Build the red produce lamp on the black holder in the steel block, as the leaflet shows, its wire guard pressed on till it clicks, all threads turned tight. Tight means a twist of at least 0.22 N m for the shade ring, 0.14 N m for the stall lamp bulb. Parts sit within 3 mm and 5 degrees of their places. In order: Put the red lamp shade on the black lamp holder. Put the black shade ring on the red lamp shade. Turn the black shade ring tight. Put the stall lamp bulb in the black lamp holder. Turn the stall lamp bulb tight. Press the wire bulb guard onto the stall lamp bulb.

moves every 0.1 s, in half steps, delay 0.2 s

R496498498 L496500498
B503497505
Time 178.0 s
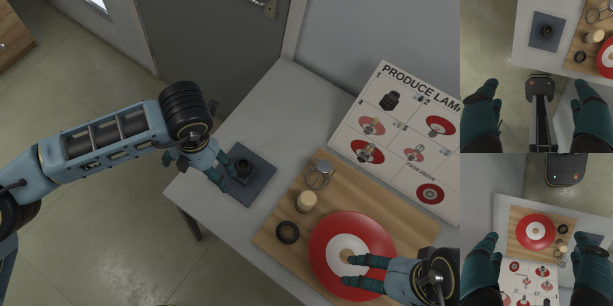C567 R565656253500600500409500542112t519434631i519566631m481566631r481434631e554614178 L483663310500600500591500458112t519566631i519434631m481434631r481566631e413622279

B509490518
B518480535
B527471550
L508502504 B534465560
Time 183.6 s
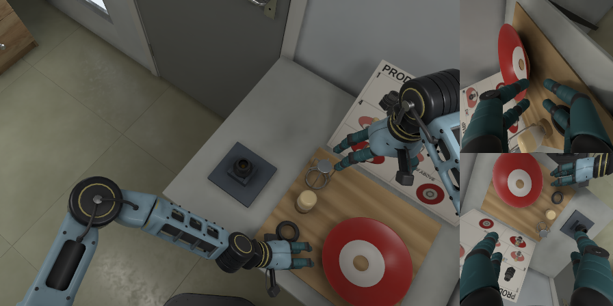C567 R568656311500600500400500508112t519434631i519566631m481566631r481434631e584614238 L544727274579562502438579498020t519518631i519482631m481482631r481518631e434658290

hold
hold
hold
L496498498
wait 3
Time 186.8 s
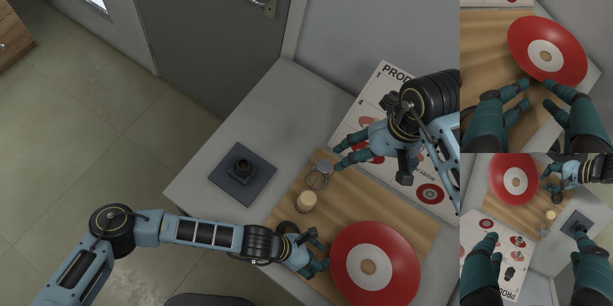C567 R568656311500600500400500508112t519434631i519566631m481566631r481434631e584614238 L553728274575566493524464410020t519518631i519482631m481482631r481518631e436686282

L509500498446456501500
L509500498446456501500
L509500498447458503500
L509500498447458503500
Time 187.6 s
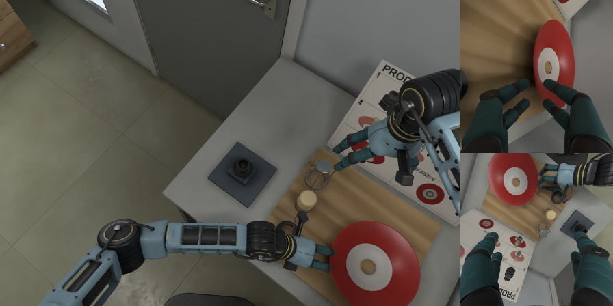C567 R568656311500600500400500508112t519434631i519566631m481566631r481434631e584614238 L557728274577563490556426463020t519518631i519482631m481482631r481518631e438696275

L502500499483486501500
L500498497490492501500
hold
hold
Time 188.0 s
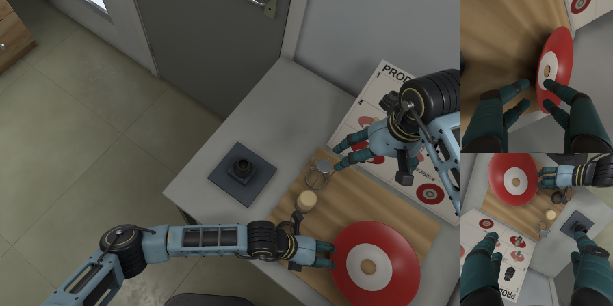C567 R568656311500600500400500508112t519434631i519566631m481566631r481434631e584614238 L558728274578562489561422489020t519518631i519482631m481482631r481518631e439698273

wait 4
L497498497
hold
hold
hold
L513512494
L528526492502498499500
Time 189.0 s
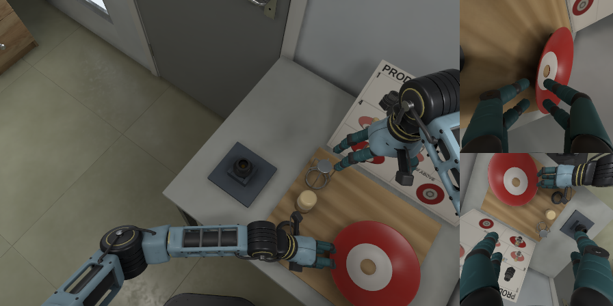C567 R568656311500600500400500508112t519434631i519566631m481566631r481434631e584614238 L558728274578562489561421492020t519518631i519482631m481482631r481518631e439698273

L538532492
L533528493
L522518495
L510510497
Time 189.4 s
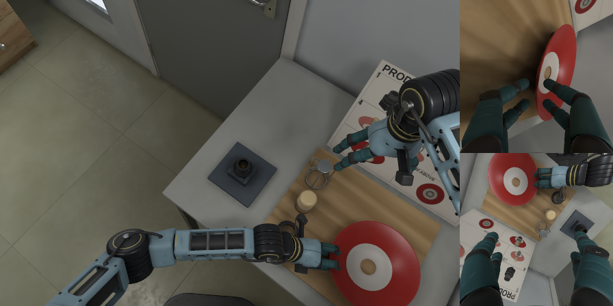C567 R568656311500600500400500508112t519434631i519566631m481566631r481434631e584614238 L563732273578562490561421492020t519518631i519482631m481482631r481518631e443698271

hold
hold
hold
Lt500495500i500504500m500504500r500496500
hold
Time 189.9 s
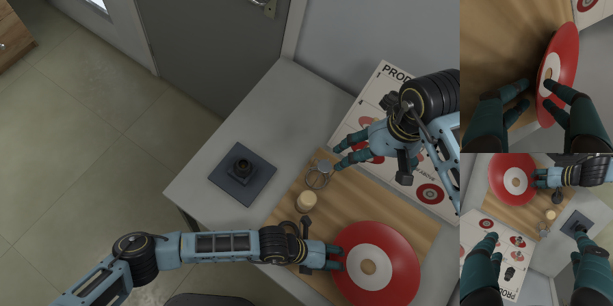C567 R568656311500600500400500508112t519434631i519566631m481566631r481434631e584614238 L565734272578562490561421492020t519518631i519482631m481482631r481518631e446698270

Lt500495500i500504500m500504500r500496500
Lt500495500i500504500m500504500r500496500
Lt500495500i500504500m500504500r500496500
Lt500495500i500504500m500504500r500496500
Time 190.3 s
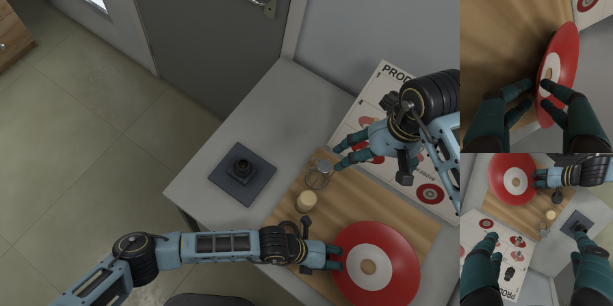C567 R568656311500600500400500508112t519434631i519566631m481566631r481434631e584614238 L565734272578562490561421492011t519513631i519486631m481486631r481514631e446698269

Lt500500499i500504500m500504500r500496500
Li500504500m500504500r500496500
Lt500501500i500504500m500504500r500496500
Lt500501500i500504500m500504500r500501500
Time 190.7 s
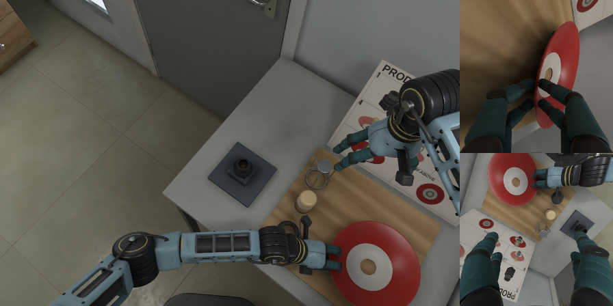C567 R568656311500600500400500508112t519434631i519566631m481566631r481434631e584614238 L565734272578562490561421492004t519510631i519490631m481490631r481510631e446698269

Li500501500m500501500r500498499
Lt500488494i500518490m500518490r500479489
Lt500476487i500533476m500533476r500463475
Lt500471480i500541463m500540463r500456462
L496496498500500497500
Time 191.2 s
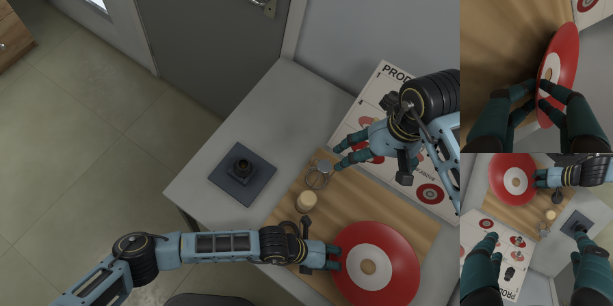C567 R568656311500600500400500508112t519434631i519566631m481566631r481434631e584614238 L565734272578562490561421492000t519508629i519494630m481495630r481509631e446698269

L494480500498500488500t500474482r500458463
L490460503499500480500
L467440523497500479500
L438428545499500483500
L417420563
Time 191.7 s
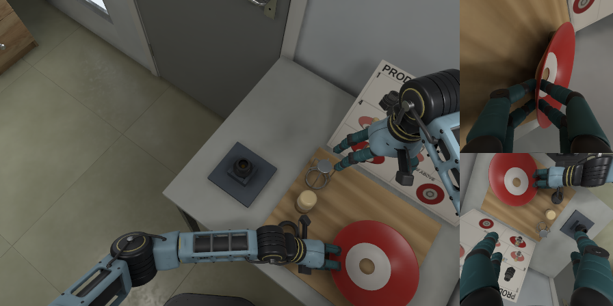C567 R568656311500600500400500508112t519434631i519566631m481566631r481434631e584614238 L565731273581558490558419493000t518508629i519495630m481495630r481508631e444699270

L406420572499502493500
L402422576499502493500
L399428578
L394438582
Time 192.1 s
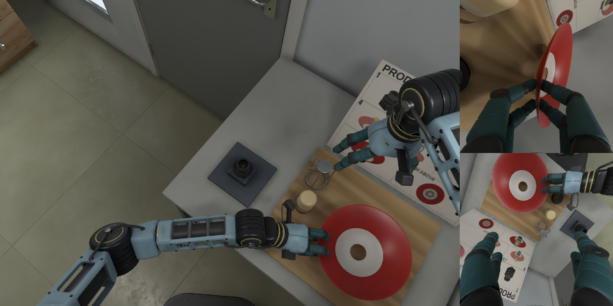C567 R568656311500600500400500508112t519434631i519566631m481566631r481434631e584614238 L554719282585552490552415493000t518508629i519495630m481495630r481508631e432698276

L391450585499500496500
L388464587
L386478589i500539465m500539465
L385488590
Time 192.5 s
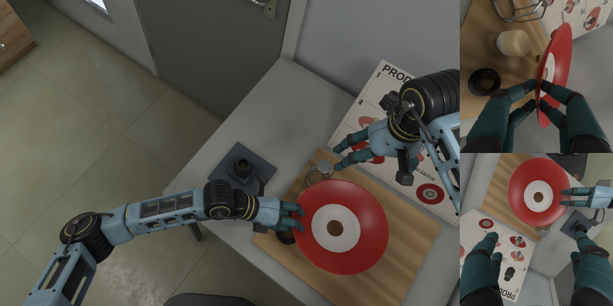C567 R568656311500600500400500508112t519434631i519566631m481566631r481434631e584614238 L537709295586550490550414493000t518508629i519495630m481495630r481508631e417695280

L385496590
L383502591
L383506591
L383508591
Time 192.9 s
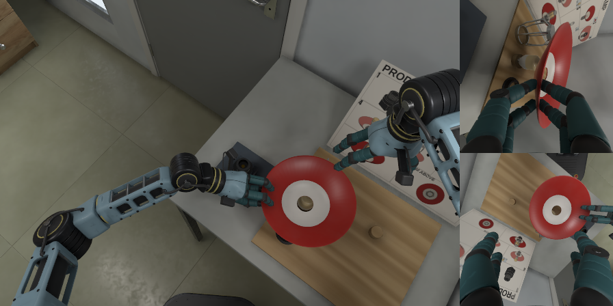C567 R568656311500600500400500508112t519434631i519566631m481566631r481434631e584614238 L519707310586549489549413494000t518508629i519495630m481495630r481508631e405693280

L383510591
L386510589
L394512582
L412512567
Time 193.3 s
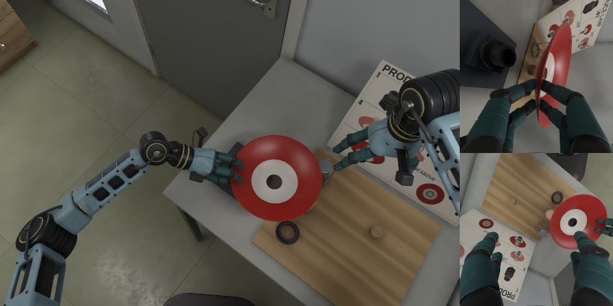C567 R568656311500600500400500508112t519434631i519566631m481566631r481434631e584614237 L500708325586549489549413494000t518508629i519495630m481495630r481508631e398691279

L434514549
L459510529
hold
hold
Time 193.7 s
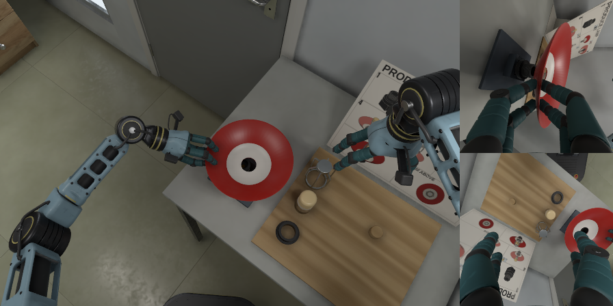C567 R568656312500600500400500508112t519434631i519566631m481566631r481434631e584614237 L485710337586549489549413494000t518508629i519495630m481495630r481508631e396689279

hold
hold
L499510498498500501500
L499520498498500504500
L499526498
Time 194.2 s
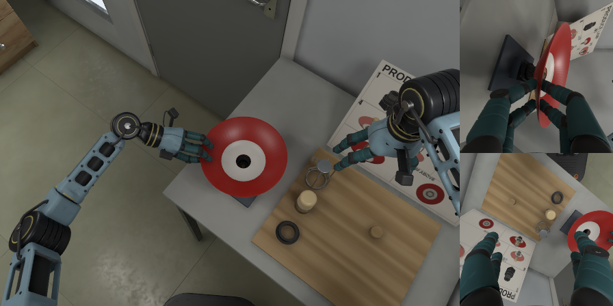C567 R568656311500600500400500508112t519434631i519566631m481566631r481434631e584614237 L483711339586549489549413494000t518508629i519495630m481495630r481508631e396689279

L499528498
L499530498
L499532498r500458462
L497532497
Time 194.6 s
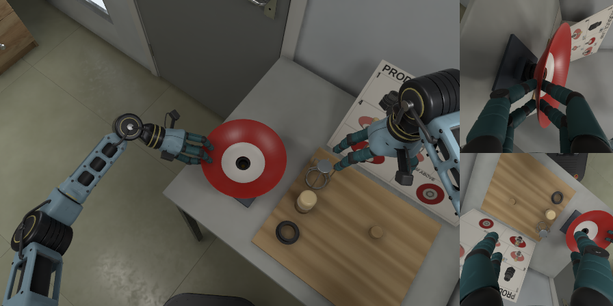C567 R568656311500600500400500508112t519434631i519566631m481566631r481434631e584614237 L483714339585551489551414494000t518508629i519495630m481495630r481508631e397689279

L499528496
L499518496
hold
L499502498
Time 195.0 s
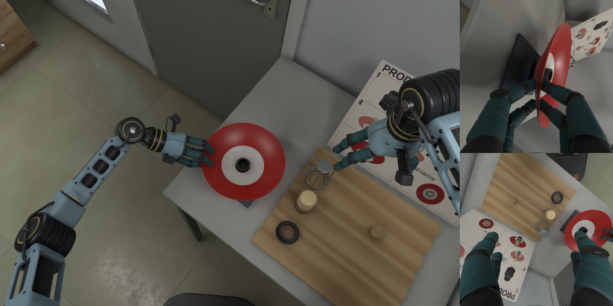C567 R568656311500600500400500508112t519434631i519566631m481566631r481434631e584614237 L483720339585551489551414495000t518508629i519495630m481495630r481508631e398691279

hold
hold
hold
Lt500486493i500523486m500523486r500474485
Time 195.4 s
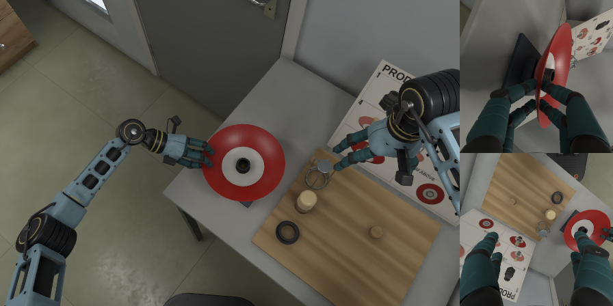C567 R568656311500600500400500508112t519434631i519566631m481566631r481434631e584614237 L483722339585551489551414495000t518508629i519495630m481495630r481508631e398692279

Lt500499500i500499500m500501500r500501500
Lt500502500i500498500m500498500r500502500
Lt500504500i500496500m500496500r500504500
Lt500510500i500488500m500487500r500510499
Lt500513500i500486500m500486500r500512499
Lt500507501i500490501m500490501r500508500
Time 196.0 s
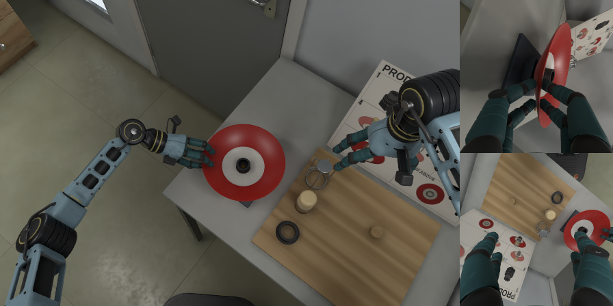C567 R568656311500600500400500508112t519434631i519566631m481566631r481434631e584614237 L483722339585551489551414494003t518511630i519492630m481492630r481511631e398692279

Lr500503500
hold
Lm500499500
Li500499500
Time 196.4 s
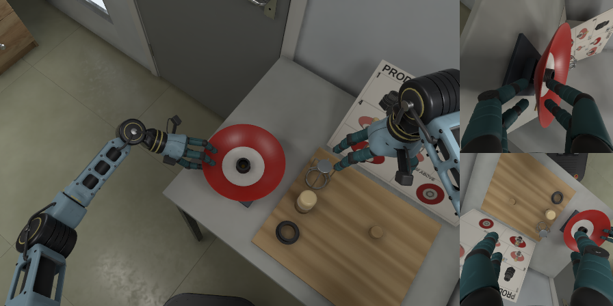C567 R568656311500600500400500508112t519434631i519566631m481566631r481434631e584614237 L483722339585551489551414495025t518521631i519480631m481479631r481521631e398692279

hold
L486492499
L463478503
L441464505
L427454507
L424454507
L433458507
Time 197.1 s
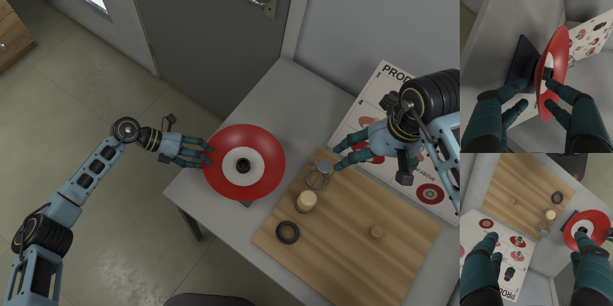C567 R568656311500600500400500508112t519434631i519566631m481566631r481434631e584614237 L480720340585551489551414495026t518521631i519479631m481479631r481521631e395691278

L449470504
L470482502
hold
hold
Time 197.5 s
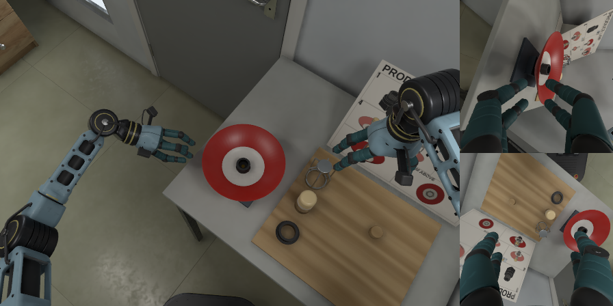C567 R568656311500600500400500508112t519434631i519566631m481566631r481434631e584614237 L467713342585551489551414494026t518521631i519479631m481479631r481521631e389688277

hold
hold
R499496498 L500496497
R499488498e497486503 L500488497e507490502
R499478498e497474503 L500476497e507476502
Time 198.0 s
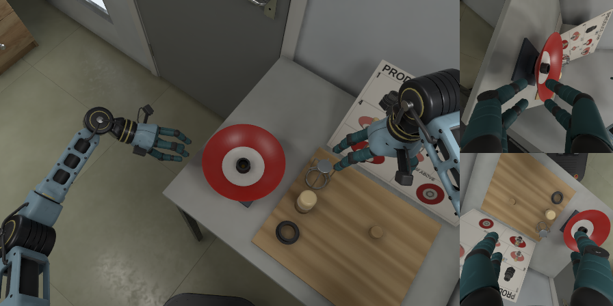C567 R568656311500600500400500508112t519434631i519566631m481566631r481434631e584614237 L466712342585551489551414495026t518521631i519479631m481479631r481521631e389687277

R499464496e497460503 L497464497e507462502
R499452496e497452503 L499452496e504452502
R499438496e495444504 L499438496e503444503
R499430498e494440505 L500430497e504438505
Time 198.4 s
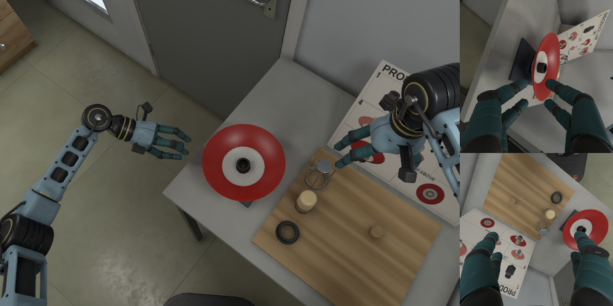C567 R568652312500600500400500508112t519434631i519566631m481566631r481434631e584611237 L466708342585551489551414494026t518521631i519479631m481479631r481521631e389684277

R499432498e495440504 L499434498e504438505
R499436498e495440504 L499436498e504440505
R500444497e498444504 L499442498e505442503
R499444496e498444504 L499442498e505442503
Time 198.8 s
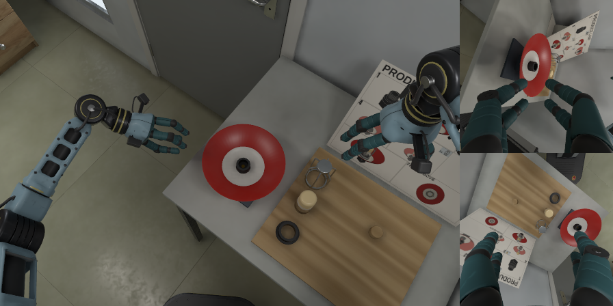C567 R568641312500600500400500507112t519434631i519566631m481566631r481434631e584601238 L466697342585551489551414494026t518521631i519479631m481479631r481521631e389675277

R499444496e498444504 L500444497e504442502
R497442497e497444505 L499442496e504442502
R499440498e497442505 L499442496e504442502
R499438498e497440505 L497438497e504440502
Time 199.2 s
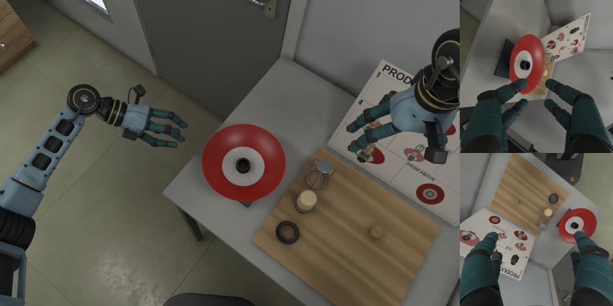C567 R568633311500600500400500507112t519434631i519566631m481566631r481434631e584592237 L466689342585551489551414495026t518521631i519479631m481479631r481521631e389665277

R499440498e498440504 L499440498e505440503
R499440496e498440504 L499440498e505438503
R499440496e498442504 L500440497e505440503
R499440496e498442504 L500440497e504440505
